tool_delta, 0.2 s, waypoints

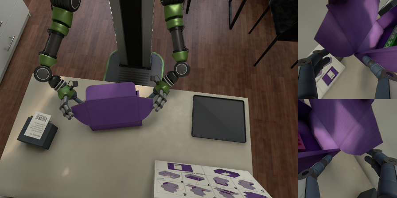R -289 930 320, 55 8 -83, -46 -80 -39, 81, tips 0 -47 146, 12 51 147, -12 50 147. L 24 931 354, -51 -5 -86, -54 79 27, 80, tips 0 47 145, 12 -51 147, -12 -50 146. Base. Camera 1034, 2 92 39, 100 -2 0

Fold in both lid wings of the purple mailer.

R515493494488518462508t500490499i500499500m500500500 L515506498505507540509t500510500i500500500m500500500 B500499500
